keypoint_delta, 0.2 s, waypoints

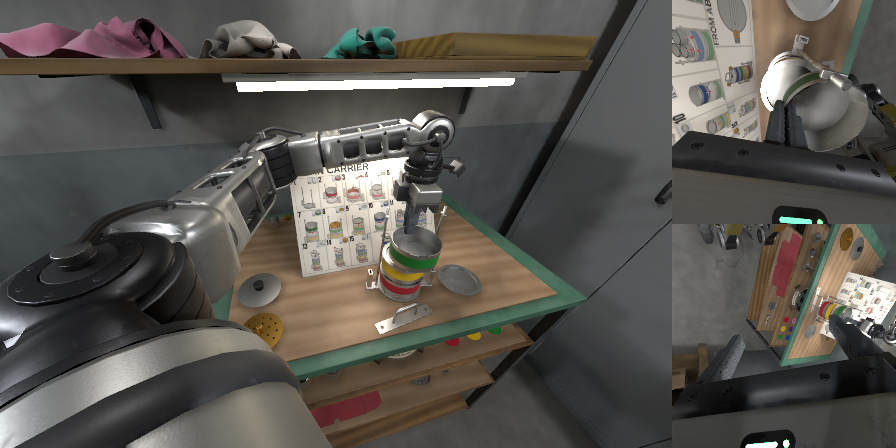R 309 85 -162, -26 85 46, -66 -50 55, 110. L 167 305 414, 0 100 0, 6 0 -100, 3. Base. Head 49 35. Camera 1353, 0 58 81, 100 0 0

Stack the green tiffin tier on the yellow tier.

R500500500 L498508526500500504500500495 B500500500 E500500
